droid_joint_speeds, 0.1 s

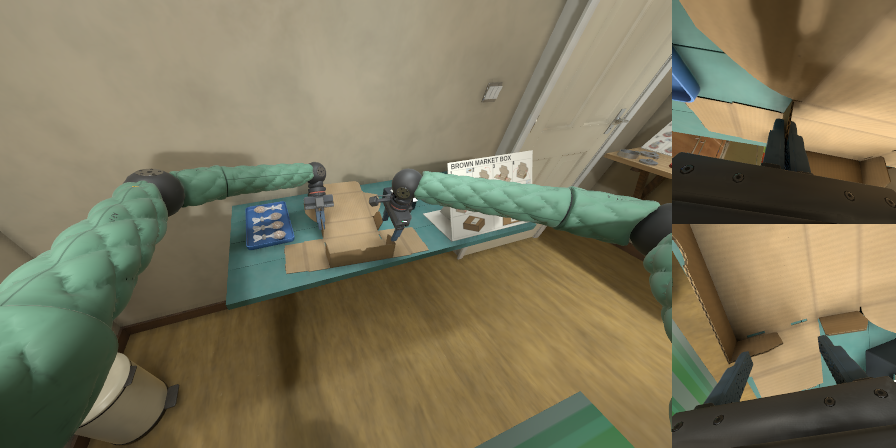R joints 84 44 -93 109 73 -76 -40, 777 -136 91, 21 7 -97, 93 29 22, 81. L joints 84 29 -99 73 119 -94 60, 820 119 43, -56 -17 -81, 29 -96 0, 2. Torso joints 622. Base. Head 4 39. Camera 148 13 613, 77 6 -63, 8 -100 0

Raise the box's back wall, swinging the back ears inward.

[-0.01, 0.00, -0.01, -0.01, -0.01, 0.01, 0.00, 0.26, 0.15, 0.14, -0.11, 0.51, -0.53, 0.44, 0.31, 1.00, 0.013, 0.000, 0.000, 0.00, 0.00, 0.00]
